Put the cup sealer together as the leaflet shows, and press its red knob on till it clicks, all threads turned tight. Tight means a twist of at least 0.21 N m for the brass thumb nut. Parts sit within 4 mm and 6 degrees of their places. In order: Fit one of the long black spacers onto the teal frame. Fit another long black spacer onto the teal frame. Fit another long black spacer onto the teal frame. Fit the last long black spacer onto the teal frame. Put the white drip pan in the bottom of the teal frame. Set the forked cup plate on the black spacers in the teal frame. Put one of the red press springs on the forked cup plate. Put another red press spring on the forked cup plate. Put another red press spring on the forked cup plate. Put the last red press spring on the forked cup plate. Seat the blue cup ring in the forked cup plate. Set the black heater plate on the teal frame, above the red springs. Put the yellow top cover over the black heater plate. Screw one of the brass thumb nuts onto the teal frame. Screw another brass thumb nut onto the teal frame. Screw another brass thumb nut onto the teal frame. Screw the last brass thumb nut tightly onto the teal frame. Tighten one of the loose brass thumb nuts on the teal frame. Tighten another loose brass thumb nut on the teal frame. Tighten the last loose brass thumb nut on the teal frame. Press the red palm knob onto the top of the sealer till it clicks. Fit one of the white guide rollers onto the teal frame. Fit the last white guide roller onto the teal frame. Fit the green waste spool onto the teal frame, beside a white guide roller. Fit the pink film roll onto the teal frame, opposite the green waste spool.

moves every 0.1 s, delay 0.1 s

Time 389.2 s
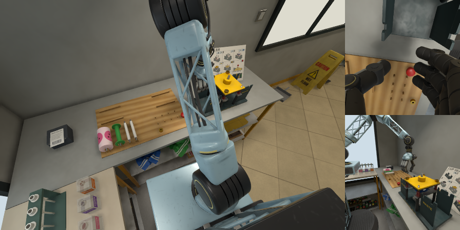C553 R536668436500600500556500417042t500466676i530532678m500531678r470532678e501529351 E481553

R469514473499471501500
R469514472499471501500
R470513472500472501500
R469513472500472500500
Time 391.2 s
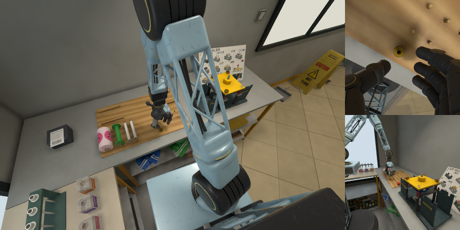C553 R476699383501600500557500582042t500466676i530532678m500531678r470532678e492524340 E481553

R499521499500499501500
R500513499
R500506500
hold
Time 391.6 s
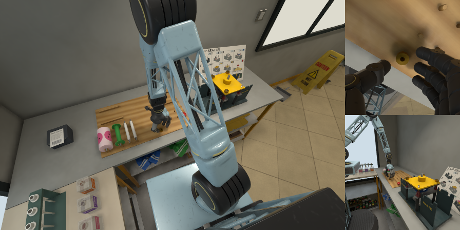C553 R476705383500600500557500582042t500466676i530532678m500531678r470532678e491528345 E481553

hold
hold
R499504500
R499509500
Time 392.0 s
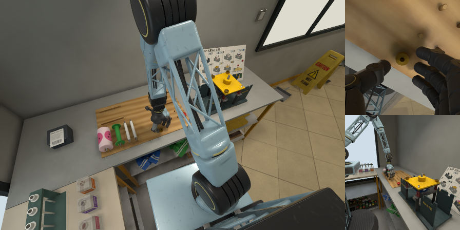C553 R476705383500600500557500582042t500466676i530532678m500531678r470532678e491528346 E481553

R499516500
R500519499
R500516499
R500510500
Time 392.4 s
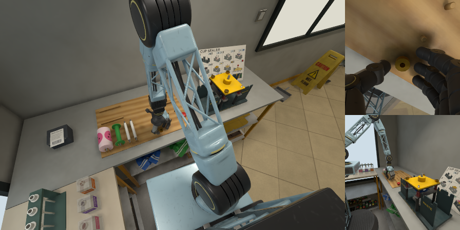C553 R476712383500600500557500582042t500466676i530532678m500531678r470532678e489533350 E481553

R500504500
hold
hold
Rt500501500i500498500m500498500r500498500
Rt500505500i500495500m500494500r500494500
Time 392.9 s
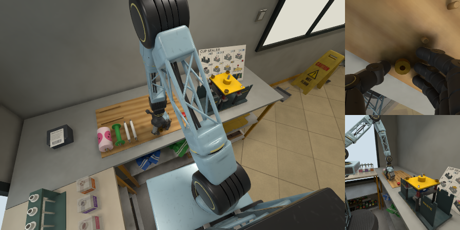C553 R476713383500600500557500582042t500466676i530531678m500531678r470531678e488534351 E481553

Rt500508500i500491500m500491500r500491500
Rt500511500i500489500m500494500r500495500
Rt500504500i500495500m500495500r500495500
Rt500504500i500495500m500495500r500495500
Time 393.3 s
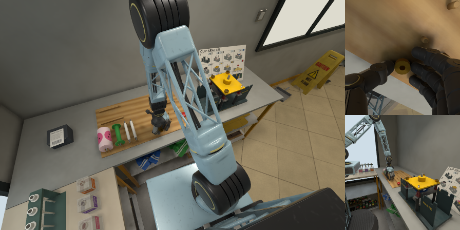C553 R476713383500600500557500582026t500475676i530522678m500525678r470524678e488534351 E481553

Rt500502499i500500499m500498499r500498499
Rt500506498i500498499m500496499r500498499
Rt500510496i500496498m500494498r500497498
Rm500493498
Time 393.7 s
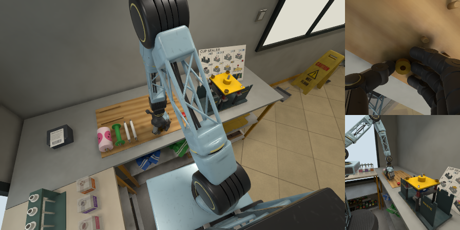C553 R476713383500600500557500582024t500477675i530520677m500524678r470520677e488534351 E481553

Rt500509497i500496499m500492498r500496499
Rm500491498
hold
Rm500490497
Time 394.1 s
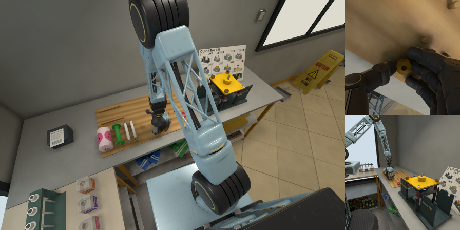C553 R476713383500600500557500582023t500478674i530516676m500525678r470516676e488534351 E481553

hold
R500500500
R500494500
R500486500500499500500
R501472501
R503460502500498500500
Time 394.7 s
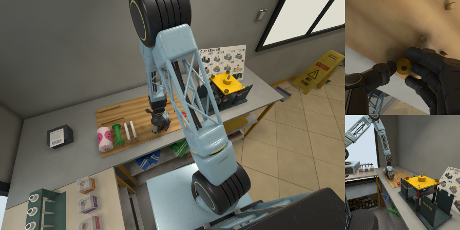C553 R476708383500600500556500583023t500478674i530516676m500525678r470516676e490530347 E481553

R509456505500494500500
R518459508500488500500
R528469513499481500500
R535478516499476500500
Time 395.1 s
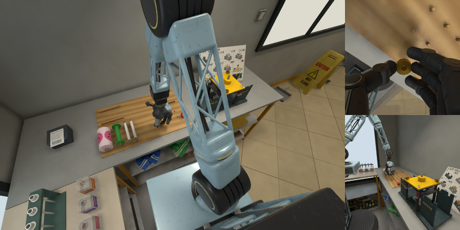C553 R483691386500600500542500591023t500478674i530516676m500525678r470516676e501519337 E481553

R539484518499474500500
R539485519500473500500
R540485518500473500500
R540485519500474500500
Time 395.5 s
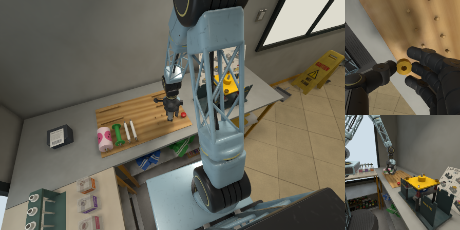C553 R499685394500600500505500600023t500478674i530516676m500525678r470516676e516516338 E481553

R540485518499474500500
R539485518499473500500
R539485518500473500500
R539485518500473500500
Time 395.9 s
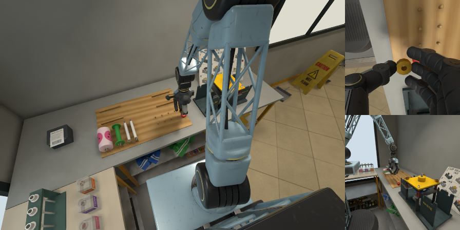C553 R515678401500600499467501594023t500478674i530516676m500525678r470516676e530515337 E481553

R540486518500473500500
R540486519500473500500
R540486518500473500500
R539485518500473500500t500506498m500488496
